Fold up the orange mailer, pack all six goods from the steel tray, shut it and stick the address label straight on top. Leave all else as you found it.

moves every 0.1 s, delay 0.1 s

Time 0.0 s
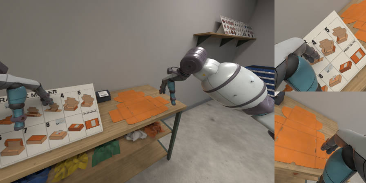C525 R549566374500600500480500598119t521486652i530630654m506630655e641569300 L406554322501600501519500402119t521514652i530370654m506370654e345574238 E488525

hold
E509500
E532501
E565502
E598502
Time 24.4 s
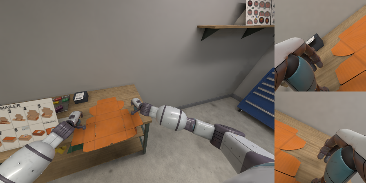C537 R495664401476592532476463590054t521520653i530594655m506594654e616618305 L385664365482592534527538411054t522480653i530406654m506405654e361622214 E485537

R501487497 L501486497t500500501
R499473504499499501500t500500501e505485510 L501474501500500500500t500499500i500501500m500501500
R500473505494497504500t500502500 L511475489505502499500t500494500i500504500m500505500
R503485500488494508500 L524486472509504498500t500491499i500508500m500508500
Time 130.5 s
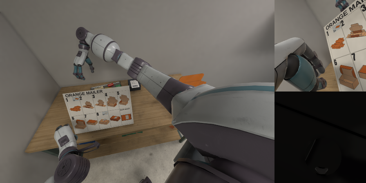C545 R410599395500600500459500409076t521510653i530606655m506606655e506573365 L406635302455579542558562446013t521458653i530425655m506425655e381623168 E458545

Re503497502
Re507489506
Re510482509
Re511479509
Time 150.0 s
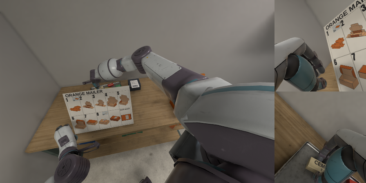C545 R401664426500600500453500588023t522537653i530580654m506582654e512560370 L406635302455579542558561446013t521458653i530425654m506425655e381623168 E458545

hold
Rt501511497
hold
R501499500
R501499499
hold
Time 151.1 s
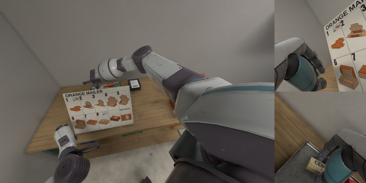C545 R402661426500600500453500588023t522537653i529580654m505581654e514559370 L406635302455579542558561446013t521458653i530425654m506425654e381623168 E458545

R506457499500499500500e517472508
R516459497500497500500e526473509
R530470495499496499500e539478510
R543476495499494500500e552480511
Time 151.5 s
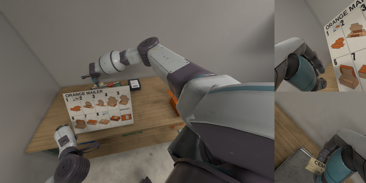C545 R408646425500600501450499587023t522537653i529580654m505581654e525548374 L406635302455579542558562446013t521458653i530425654m506425655e381623168 E458545

R555485493499492500500e562484509
R562488492499491500500e568486505
R563487491499491500500e570487501
R564490490499491500500e569490496
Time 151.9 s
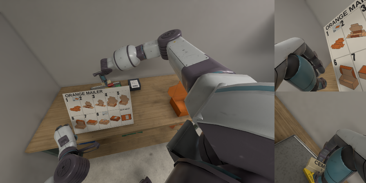C545 R433639421500600501439499580023t522537653i529580654m505581654e553541376 L406635302455579542558561446013t521458653i530425654m506425655e381623168 E458545

R564491490499491499500e569493492
R563487492499491500500e569492487
R565492490498491499500e566495484
R564490490498491500500e566496479
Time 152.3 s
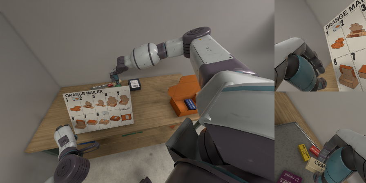C545 R461635416500600501429499571023t522537653i529580654m505581654e583539371 L406635302455579542558561446013t521458653i530425654m506425655e381623168 E458545

R563491488498490500500e564499475
R562492484499490500500e562502471
R560496477499491499500
R557497472499491499500
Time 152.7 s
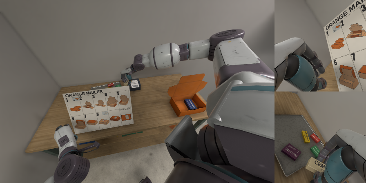C545 R487632409500600501420499560023t522537653i529580654m505581654e610540358 L406635302455579542558561446013t521458653i530425654m506425655e381623168 E458545

R556499468499491499500
R555499466499491500500
R555500464498491500500
R555501464498491500500e549517446
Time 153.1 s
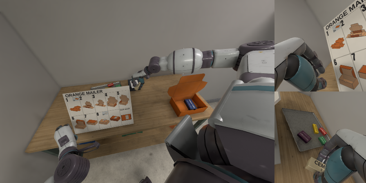C545 R510632394500600501413499549023t522537653i529580654m505581654e634546339 L406635302455579542558561446013t521458653i530425654m506425655e381623168 E458545

R555501465499490499500e547519443
R555501465499490499500e542518440
R555501467499491500500e537512439
R557506467498491500500e532510438
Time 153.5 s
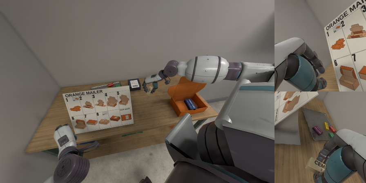C545 R534632379500600502407499536023t522537653i529580654m505581654e652553313 L406635302455579542558562446013t521458653i530425654m506425654e381623168 E458545

R557505468498491500500e527511437
R557504469499491499500t500511497i500491497e523511436
R557504471499491499500e518508439
R558506474499491499500e513505444
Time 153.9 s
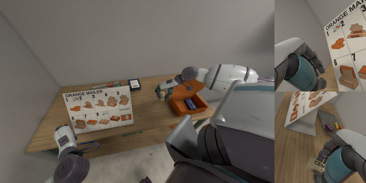C545 R559634365500600501403500523023t521537653i530579654m505581654e663558284 L406635302455579542558561446013t521458653i530425654m506425654e381623168 E458545

R560506482499490499500e509505452
R561505492498490500500e505505464
R562506503498491500500e502505478
R563507512499491499500e500504490
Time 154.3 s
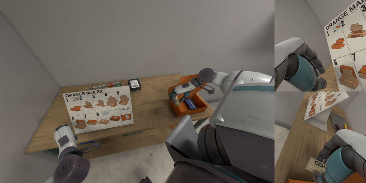C545 R588637361499600501400499507023t521537653i530579654m505581654e665561267 L406635302455579542558562446013t521458653i530425654m506425654e381623168 E458545

R564507516499491499500e500502498
R564507517499491499500e499502505
R559509516499492499500e499502510
R550516515499493498500e498503515
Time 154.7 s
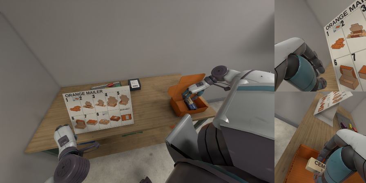C545 R613640367498600500400499495023t521537653i530579654m505581654e665563267 L406635302455579542558562446013t521458653i530425654m506425654e381623168 E458545

R535524513500495498500
R518532511
R507532507500499498500
R502526504
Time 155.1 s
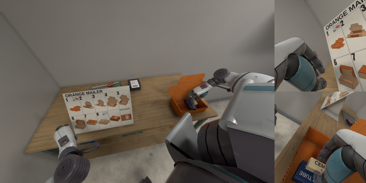C545 R620652370500600500400500491023t521537653i530579654m505581654e664565273 L406635302455579542558561446013t521458653i530425654m506425654e381623168 E458545

R501516501
R500506500
hold
hold
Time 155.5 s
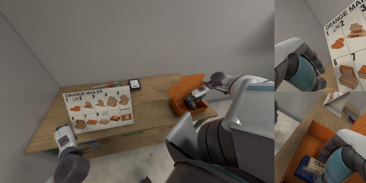C545 R621656371500600500400500491023t521537653i530579654m505581654e663566275 L406635302455579542558562446013t521458653i530425654m506425654e381623168 E458545

R501500500
Rt501506499i500496499m500498499
R500500500t500499500i500499500m500499500
Ri500501500m500501500
hold
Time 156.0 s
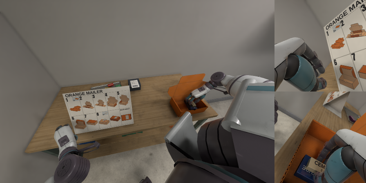C545 R621656371501600500400501491025t521535653i530580654m505581654e664566274 L406635302455579542558561446013t521458653i530425654m506425654e381623168 E458545

Rt500500499i500501500m500502500
Rt500499500i500501500
Rt500495500i500505500m500505500
Rt500494500i500507500m500505500
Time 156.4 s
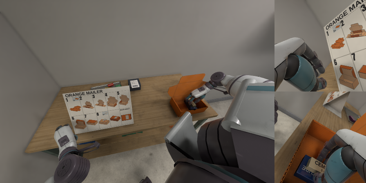C545 R621656371501600500400501491028t521534653i530582654m505584654e664566274 L406635302455579542558561446013t521458653i530425654m506425654e381623168 E458545

Rt500495500
hold
hold
hold
R500497500
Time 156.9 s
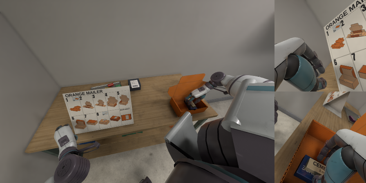C545 R621656371501600500400501491039t521528653i530588654m505588654e664566274 L406635302455579542558561446013t521458653i530425654m506425654e381623168 E458545

R500491499
R497480497t501495500i500504500m500504500
R491466494t501492500i500508500m500508500e503493490
R478463491500499500500t501489500i500510500m500510500
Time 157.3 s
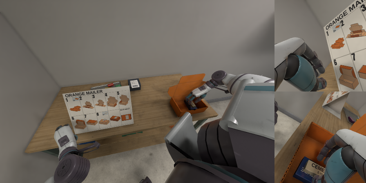C545 R620650370501600500400501491044t521526653i530591654m505590654e664564271 L406635302455579542558562446013t521458653i530425654m506425654e381623168 E458545

R463472488t500489500i500511500m500511500
R449483486499498501500t500489500i500511500m500511500
R441489485499498501500t500489500i500511500m500511500e500497504
R437493485500498501500t500490500i500509500m501509500e499498509
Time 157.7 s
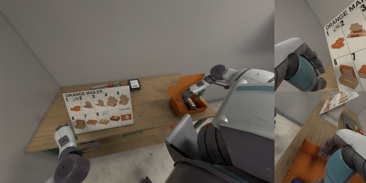C545 R602638365501600500401501489072t521512653i530605654m505605654e665561272 L406635302455579542558562446013t521458653i530425654m506425654e381623169 E458545

R436494485500497501500e498499516
R437493490500497501500m500503500e495499527
R438493500500497501500e492497539
R440495511499496501500e487496552
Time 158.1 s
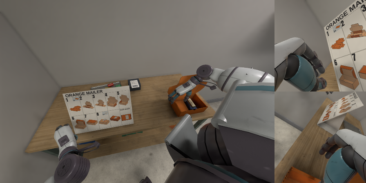C545 R571635361501600500401501484087t521504653i530612654m506612654e663559283 L406635302455579542558561446013t521458653i530425654m506425654e381623169 E458545

R441494523500495501500e482494561
R441494530500494501500e477492566
R441494532500494501500e470489569
R442494532500495501500
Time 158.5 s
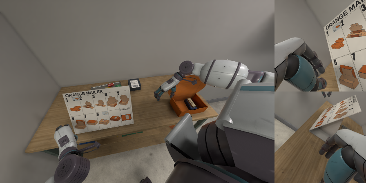C545 R549633370501600500403501477088t521504653i530612654m506612654e653555311 L406635302455579542557562446013t521458653i530425654m506425654e381623168 E458545

R442495532500494501500
R442494533501493501500
R442497533501492501500
R441498533501491501500e443477558
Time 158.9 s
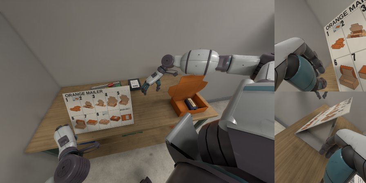C545 R525630384501600499405500468088t521504653i530612654m506612654e634546339 L407634301455579542558562446013t521458653i530425654m506425654e381623168 E458545

R441498533501491500500e437476554
R442498533501491500500e436479547
R442502530501490500500e433486542
R442504526501490501500e433493536
